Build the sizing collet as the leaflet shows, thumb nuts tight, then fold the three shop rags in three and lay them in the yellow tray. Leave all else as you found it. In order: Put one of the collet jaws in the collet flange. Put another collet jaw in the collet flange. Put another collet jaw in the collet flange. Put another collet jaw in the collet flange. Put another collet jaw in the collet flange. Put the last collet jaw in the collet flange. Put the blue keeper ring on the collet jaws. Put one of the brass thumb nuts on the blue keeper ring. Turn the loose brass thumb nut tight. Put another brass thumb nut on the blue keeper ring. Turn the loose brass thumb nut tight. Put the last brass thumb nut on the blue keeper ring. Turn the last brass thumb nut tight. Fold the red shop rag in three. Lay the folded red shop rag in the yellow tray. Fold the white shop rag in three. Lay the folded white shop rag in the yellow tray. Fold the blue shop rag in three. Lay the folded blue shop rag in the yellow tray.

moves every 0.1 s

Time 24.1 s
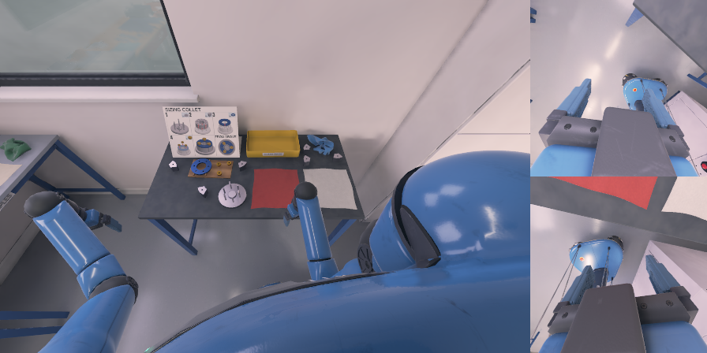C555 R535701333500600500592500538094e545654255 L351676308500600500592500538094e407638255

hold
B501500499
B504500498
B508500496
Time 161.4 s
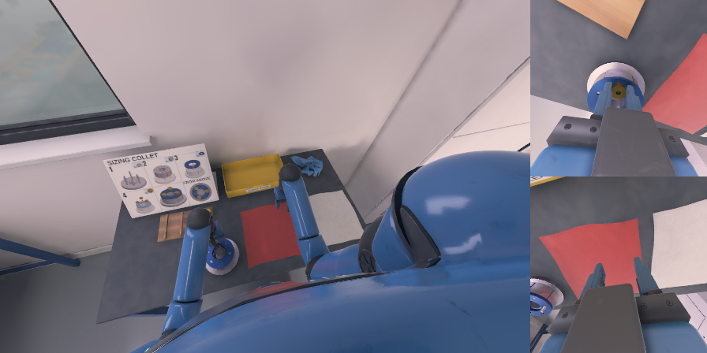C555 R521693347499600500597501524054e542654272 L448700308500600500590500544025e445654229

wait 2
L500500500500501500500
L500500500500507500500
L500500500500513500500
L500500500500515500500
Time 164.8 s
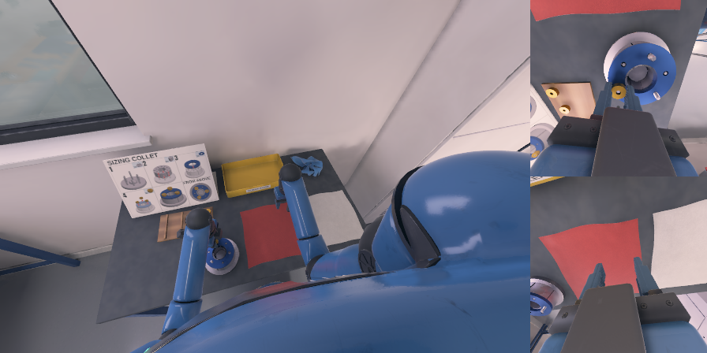C555 R521693347499600500597501524054e542654272 L448701308500600500490500401025e445654229

L500500500500536500500
L500500500500536500500
L500500500500536500500
L500500500500536500500
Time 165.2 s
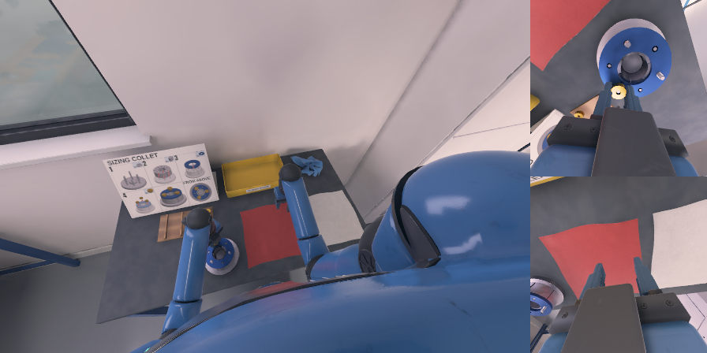C555 R521693347499600500597501524054e542654272 L448701308500600500439500421025e445654229

L500500500500536501500
L500500500500533501500
L500500500500519500500
hold
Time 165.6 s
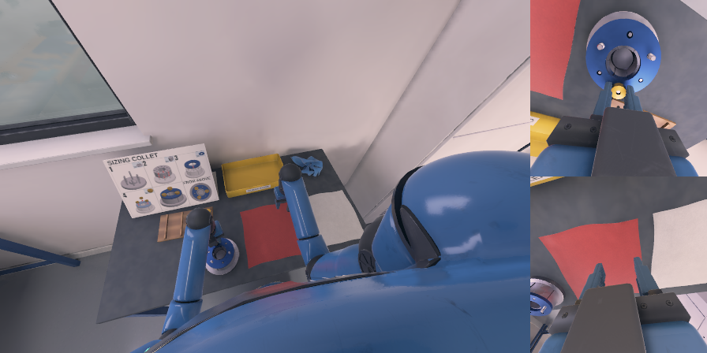C555 R521693347499600500597501524054e542654272 L448701308500600500411500455025e445654229

L500500500500501500500
hold
hold
L500500500500500500514
hold
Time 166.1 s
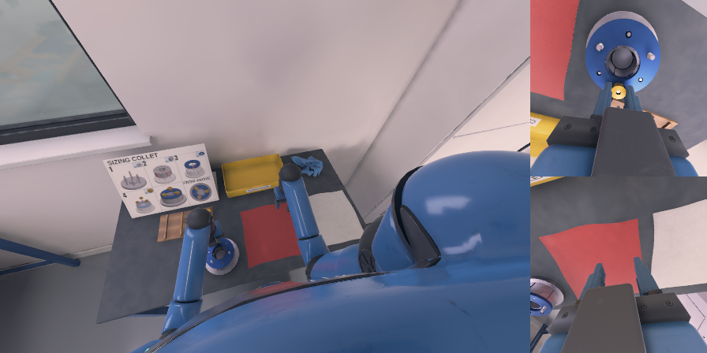C555 R521693347499600500597501524054e542654272 L448701308500600500410500456025e445654229

hold
hold
hold
hold
L500499500500495500500
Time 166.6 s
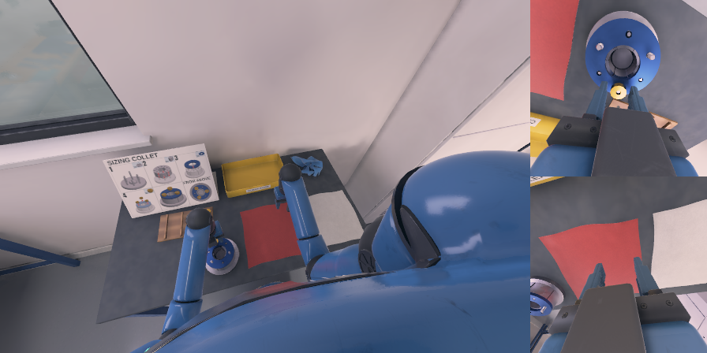C555 R521693347499600500597501524054e542654272 L448701308500600500411500455039e445654229

L500499500500475500500
L500500499500456500500
L500500499500449500500
L500500500500447500500
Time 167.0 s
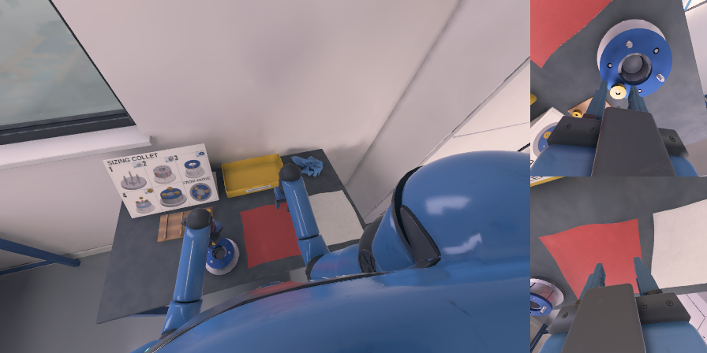C555 R521693347499600500597501524054e542654272 L448701308500600500448500415039e445654229

L500500500500447500500
L501500500500447500500
L501500500500447500500
L500499500500447501500
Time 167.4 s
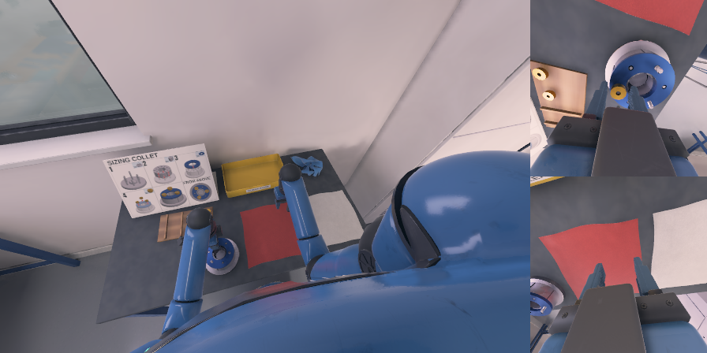C555 R521693347499600500597501524054e542654272 L448701308500600500527500404039e445654229

L499499499500448501500
L500500499500448500500
L500500500500447500500
L500500500500447500500
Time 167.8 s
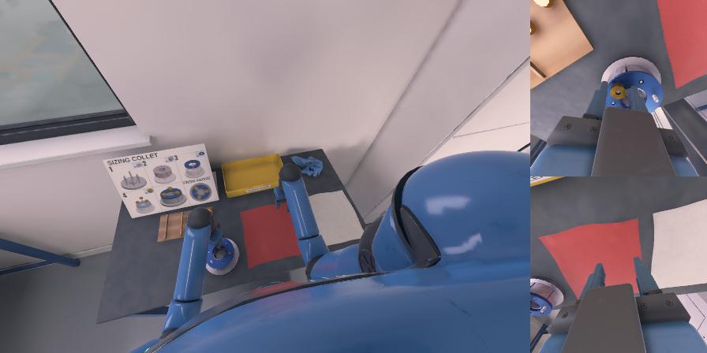C555 R521693347499600500597501524054e542654272 L448701308499600499593500463039e445654229

L500500500501447500500
L500500500501447500500
L500500499500448500500
L500500499500463500500
